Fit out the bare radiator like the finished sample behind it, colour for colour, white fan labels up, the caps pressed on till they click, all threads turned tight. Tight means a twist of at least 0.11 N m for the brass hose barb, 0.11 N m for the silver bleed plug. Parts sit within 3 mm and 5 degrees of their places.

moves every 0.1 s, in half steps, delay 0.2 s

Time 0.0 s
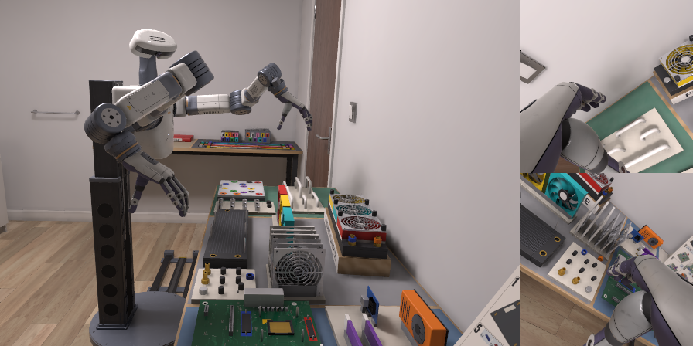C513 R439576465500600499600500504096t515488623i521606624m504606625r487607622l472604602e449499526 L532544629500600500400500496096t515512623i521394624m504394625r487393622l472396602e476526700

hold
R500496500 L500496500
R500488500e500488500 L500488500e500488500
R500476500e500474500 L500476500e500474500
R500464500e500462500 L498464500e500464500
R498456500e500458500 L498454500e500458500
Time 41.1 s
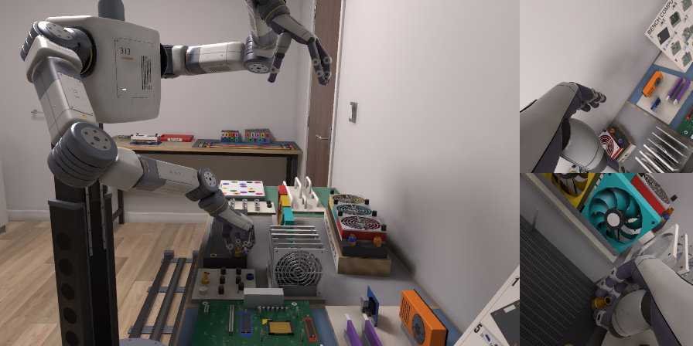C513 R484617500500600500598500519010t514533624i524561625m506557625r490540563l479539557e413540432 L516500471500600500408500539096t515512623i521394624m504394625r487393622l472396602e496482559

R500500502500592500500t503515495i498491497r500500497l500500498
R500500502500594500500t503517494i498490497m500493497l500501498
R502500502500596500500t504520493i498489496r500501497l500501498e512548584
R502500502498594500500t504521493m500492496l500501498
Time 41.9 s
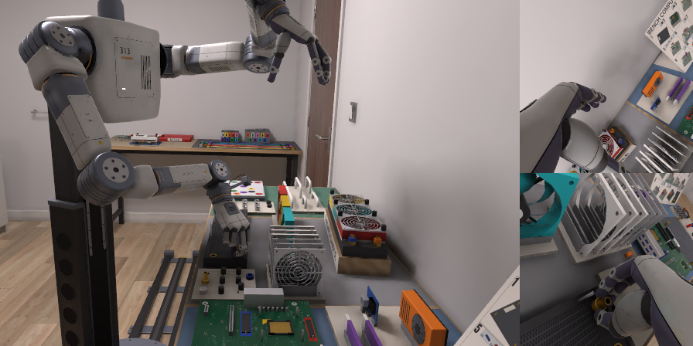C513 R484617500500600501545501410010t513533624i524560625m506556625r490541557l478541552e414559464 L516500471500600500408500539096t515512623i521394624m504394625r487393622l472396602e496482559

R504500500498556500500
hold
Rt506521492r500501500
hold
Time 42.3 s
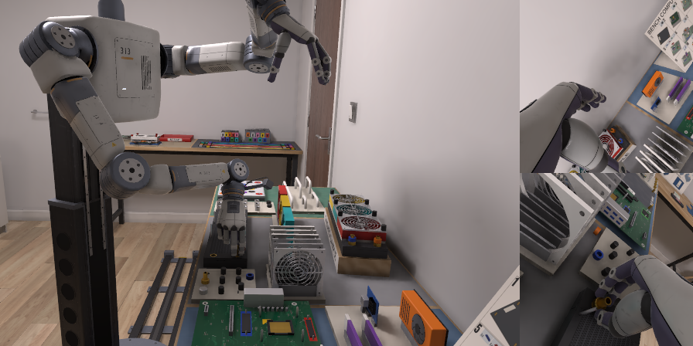C513 R484617501499600500504500400010t513533624i525560625m506556625r490542556l478542551e417560476 L516500471500600500408500539096t515512623i521394624m504394625r487393622l472396602e496482559

Rt505516495i498492498m500494498
R504500498500498500500t501505499i499497499m500498499
R504500498500488500500t500499500i500501500m500501500r500499500
R504500498500456498500t500497500i500503500m500503500e492496454
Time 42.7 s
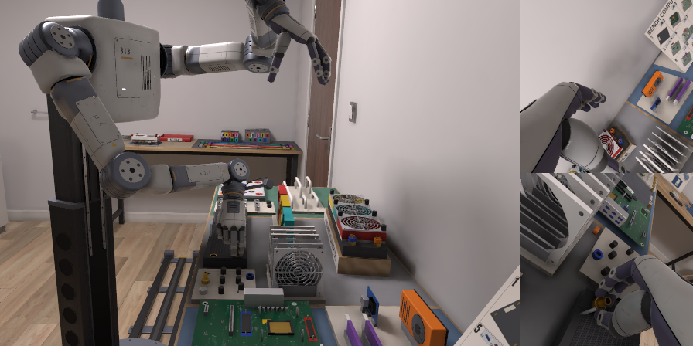C513 R484617501499600500505500400011t513532624i524560625m506557625r490543556l478542551e417560476 L516500471500600500408500539096t515512623i521394624m504394625r487393622l472396602e496482559

R504500498500426498500t500496500i500505500m500505500
R502500498500410500500t501496500i500505500m500508500r500498503l501498503
R500500498500406500500t502497500i500502500m500507500r500499506l500499503e480478407
R500500500500408500500t502500500i499500500m500504500r500499506l501498506
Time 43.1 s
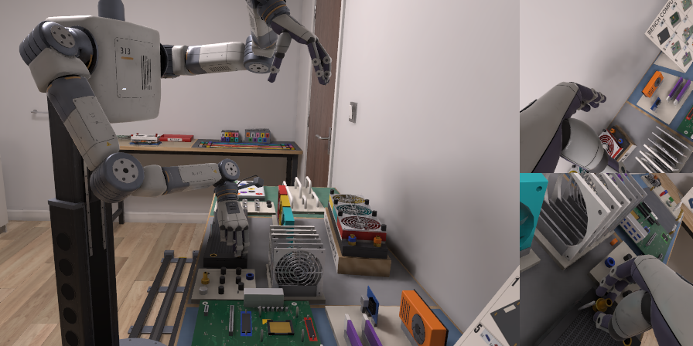C513 R485617500500600500549500413021t513528624i524565625m506563625r490541557l478541551e414559463 L516500471500600500408500539096t515512623i521394624m504394625r487393622l472396602e496482559

R500498500500408500500i499500500m500501500r500500503l500499504
R500498500502408500500r500500502l500500503e488454414
R500500498502408500500r500500502l500500502
R500500498500406500500r500500502e503438426
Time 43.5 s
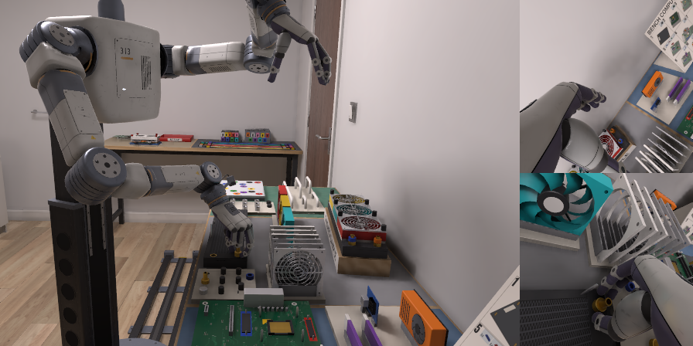C513 R484617501500600500593500463023t515528624i524566625m506566625r490540563l478540557e411551445 L516500471500600500408500539096t515512623i521394624m504394625r487393622l472396602e496482559

R500500498502414500500r500500502
R502502498502448500500r500500502l501500501
R502506498502480500500
hold
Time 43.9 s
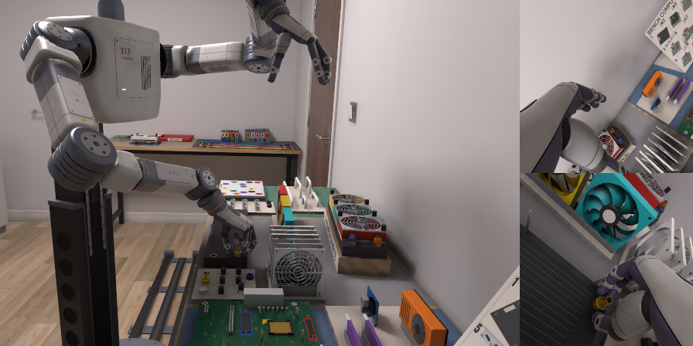C513 R484617500500600500598500519023t515528624i524566625m506566625r490540565l478540559e412541433 L516500471500600500408500539096t515512623i521394624m504394625r487393622l472396602e496482559

Rl500499501
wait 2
R502498500t500505500i500495500m500496500
R500496500
R500496500i500495500m500495500
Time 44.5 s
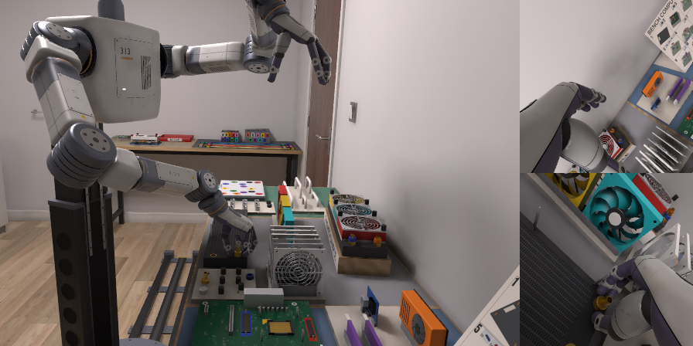C513 R484618500500600500598500521023t515528624i524566625m506566625r490540566l479539560e413540432 L516500471500600500408500539096t515512623i521394624m504394625r487393622l472396602e496482559

R500498500t500504500i500499500m500495500
Rt500499500m500495500
Rt500499500m500495500
Rt500505499i499496499m500499499
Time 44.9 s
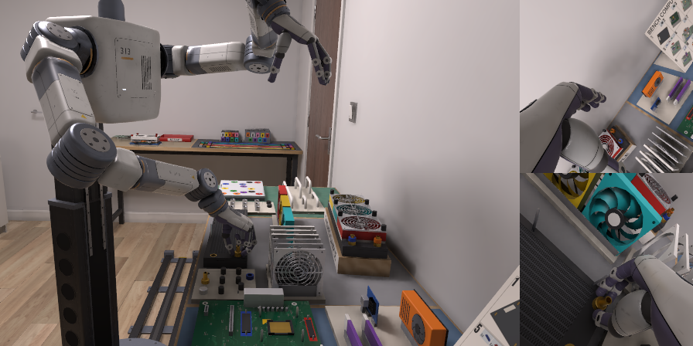C513 R484617500500600500598500521014t515532625i524563626m506560625r490540566l479539560e412540432 L516500471500600500408500539096t515512623i521394624m504394625r487393622l472396602e496482559

R500500500500506500500t501514496i499492498m500496497r500500497l500501498
R500500500500538500500t502517494i499491497m500494496l501500497e493528522
R500500502500574500500t502515495r500500497l501501497
R500498502500592500500t502516495i498491497m500494498r500500497l501501497e493562566
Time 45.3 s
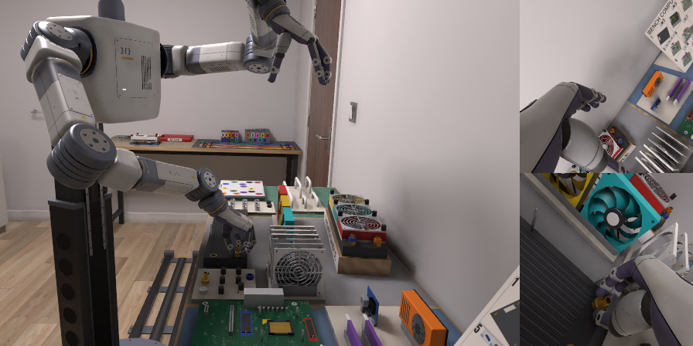C513 R484617500500600500599500510011t514533624i524561626m506558624r490540564l479539558e412542434 L516500471500600500408500539096t515512623i521394624m504394625r487393622l472396602e496482559

R502498502500596500500t503518494i498490497m500493497r500500497
R502500502498596500500t504520493i498489496m499492497r500500497l500500498e512548586
R502498502498598500500t505522492r500500497l500500498
R504498500498596500500l500500498
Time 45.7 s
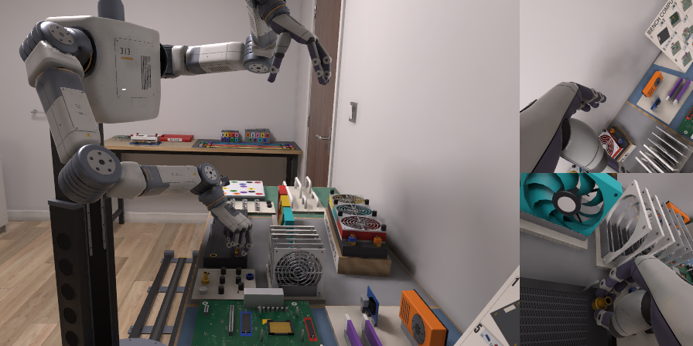C513 R484617500500600501583501445011t513533624i524560625m506558624r490540561l479540555e411555449 L516500471500600500408500539096t515512623i521394624m504394625r487393622l472396602e496482559

R504500500500596500500m500493497r500501497l500501498e524524595
R504500500500596500500
R504498500498590500500
R502498500498558500500t506522492r500501499l500501499
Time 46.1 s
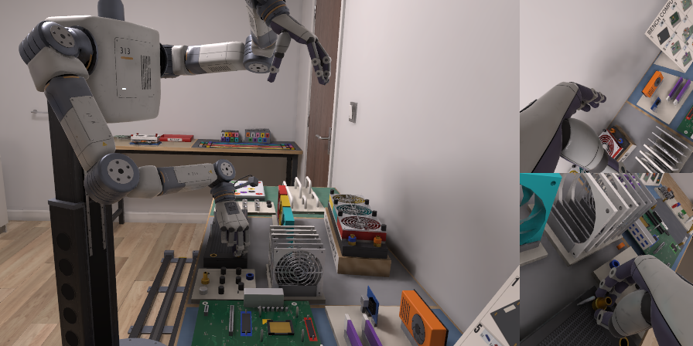C513 R484617501500600501529501404010t513533624i524560625m505557624r490541557l479541552e415560469 L516500471500600500408500539096t515512623i521394624m504394625r487393622l472396602e496482559

R502500498
hold
Rr499501499
Rt504517495i498492498m500495498
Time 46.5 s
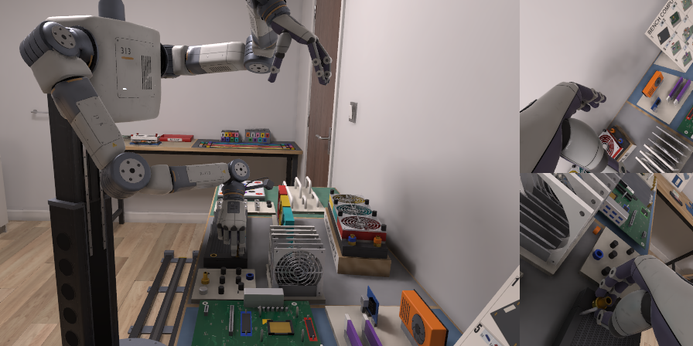C513 R484617501500600500504500400010t514533624i524560625m506557624r490542556l478542551e417561477 L516500471500600500408500539096t515512623i521394624m504394625r487393622l472396602e496482559

R504498498500498500500t501506498i499497499m500498499r500501500
R504498496500488500500t500499500i500501500m500501500r501499500
R504500496500454500500t500497500i500503500m500503500e492496452
R502498498500422498500t500496500i500505500m500505500
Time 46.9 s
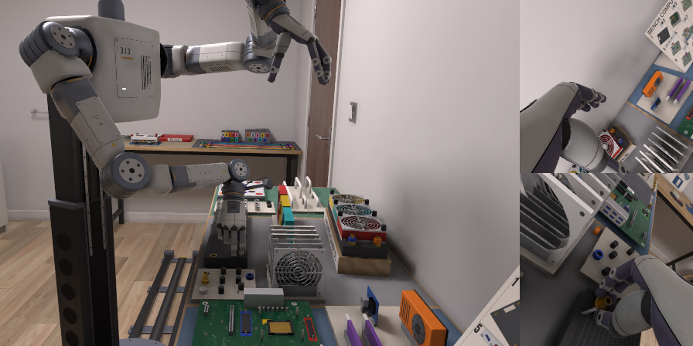C513 R484617501500600500508501400013t513531624i524561625m506557625r490542556l478542551e417561476 L516500471500600500408500539096t515512623i521394624m504394625r487393622l472396602e496482559

R500500498500404498500i500503500
R500500498500402500500e480474401
R500500500500400500500t501500500m500503500r500499504l500500502
R500500500500402500500m500503501l500498505
